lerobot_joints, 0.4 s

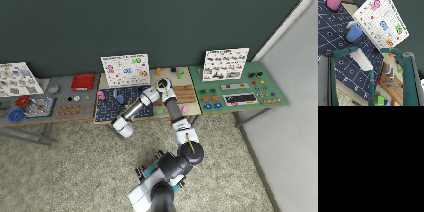R joints 97 23 -108 117 -147 111 11, 597 -137 145, 77 -45 -44, -33 -89 32, 85, tips 0 -54 199, 35 20 199, -45 29 199. Torso joints 345. Base. Head -36 62. Camera 65 -44 1031, 38 -27 -89, -59 -81 0
{"j1.pos": 96.5, "j2.pos": 23.4, "j3.pos": -108.3, "j4.pos": 117.0, "j5.pos": -147.1, "j6.pos": 110.9, "j7.pos": 10.6, "grip.pos": 49, "thumb_x.pos": 0.0, "thumb_y.pos": -53.7, "thumb_z.pos": 199.1, "index_x.pos": 34.8, "index_y.pos": 20.1, "index_z.pos": 198.5, "middle_x.pos": -44.6, "middle_y.pos": 28.9, "middle_z.pos": 199.1, "t1.pos": 345.1, "forward.pos": 0.0, "left.pos": 0.0, "turn_left.pos": 0.0, "pan.pos": -36.1, "tilt.pos": 62.1}

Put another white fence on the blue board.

{"j1.pos": 98.1, "j2.pos": 10.8, "j3.pos": -121.0, "j4.pos": 112.3, "j5.pos": -145.5, "j6.pos": 112.3, "j7.pos": 16.6, "grip.pos": 45, "thumb_x.pos": 0.0, "thumb_y.pos": -51.8, "thumb_z.pos": 199.1, "index_x.pos": 44.1, "index_y.pos": 25.6, "index_z.pos": 199.1, "middle_x.pos": -43.7, "middle_y.pos": 22.9, "middle_z.pos": 199.3, "t1.pos": 344.3, "forward.pos": 0.0, "left.pos": 0.1, "turn_left.pos": 0.0, "pan.pos": -36.0, "tilt.pos": 62.1}
